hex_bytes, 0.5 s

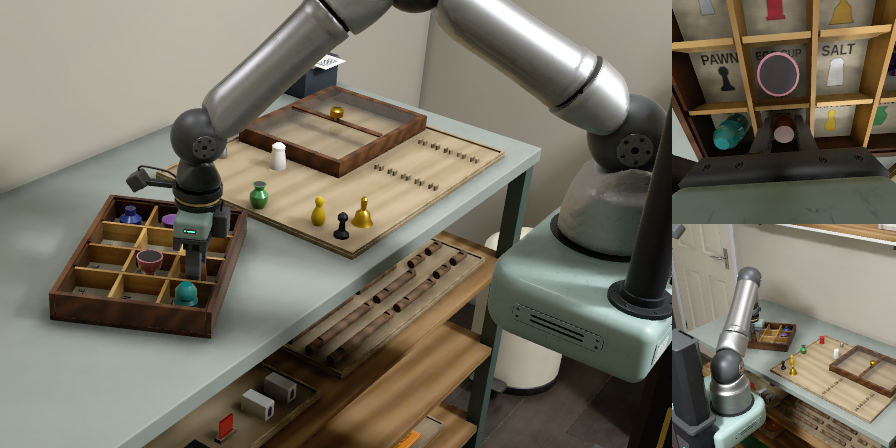R -138 808 1312, 0 100 0, 7 0 100, 30. Camera 834, 4 47 88, 100 -8 0

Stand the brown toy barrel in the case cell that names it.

801806804800800800979
